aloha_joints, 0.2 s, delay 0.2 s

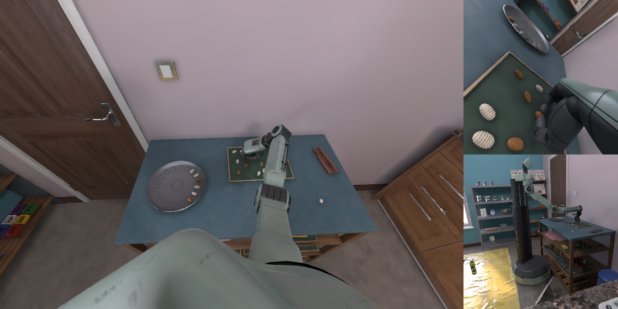R joints -38 44 50 38 -88 -99, 524 510 830, 14 14 -98, -70 71 0, 0, tips 22 41 128, 24 69 130, 8 52 86, -13 49 76. Torso joints 625. Base. Camera 75 64 1602, 37 53 -76, 82 -58 0
[-0.670, 0.765, 0.876, 0.660, -1.533, -1.733, 0.00, 0.022, 0.041, 0.128, 0.024, 0.069, 0.130, 0.008, 0.052, 0.086, -0.013, 0.049, 0.076, 0.625, 0.000, 0.000, 0.000]

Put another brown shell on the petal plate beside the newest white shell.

[-0.670, 0.769, 0.981, 0.661, -1.620, -1.666, 0.00, 0.022, 0.044, 0.127, 0.025, 0.066, 0.129, 0.008, 0.052, 0.079, -0.013, 0.049, 0.071, 0.625, 0.000, 0.000, 0.000]
